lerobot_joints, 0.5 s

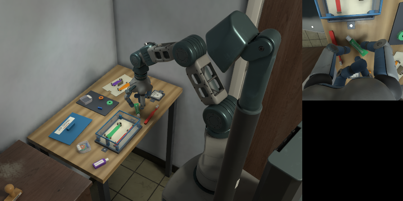R joints 56 -58 34 92 0 53 37, 583 -119 835, 0 0 -100, 82 -57 0, 25, tips 0 -22 158, 43 0 158, 0 22 157, 24 0 99. Torso joints 529. Base. Camera -260 649 1827, 54 -54 -65, -70 -71 0
{"j1.pos": 55.7, "j2.pos": -58.0, "j3.pos": 34.2, "j4.pos": 92.4, "j5.pos": -0.4, "j6.pos": 53.2, "j7.pos": 37.2, "grip.pos": 16, "thumb_x.pos": 0.0, "thumb_y.pos": -22.1, "thumb_z.pos": 157.5, "index_x.pos": 43.5, "index_y.pos": 0.0, "index_z.pos": 157.7, "middle_x.pos": 0.0, "middle_y.pos": 22.1, "middle_z.pos": 157.4, "ring_x.pos": 23.7, "ring_y.pos": 0.0, "ring_z.pos": 98.6, "t1.pos": 529.3, "forward.pos": 0.0, "left.pos": 0.0, "turn_left.pos": 0.0}

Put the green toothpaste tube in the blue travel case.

{"j1.pos": 55.7, "j2.pos": -58.1, "j3.pos": 37.9, "j4.pos": 94.2, "j5.pos": -0.4, "j6.pos": 47.7, "j7.pos": 37.3, "grip.pos": 16, "thumb_x.pos": 0.0, "thumb_y.pos": -22.5, "thumb_z.pos": 157.9, "index_x.pos": 43.5, "index_y.pos": 0.0, "index_z.pos": 157.3, "middle_x.pos": 0.0, "middle_y.pos": 21.8, "middle_z.pos": 157.2, "ring_x.pos": 23.4, "ring_y.pos": 0.0, "ring_z.pos": 99.0, "t1.pos": 529.3, "forward.pos": 0.1, "left.pos": 0.0, "turn_left.pos": 0.0}
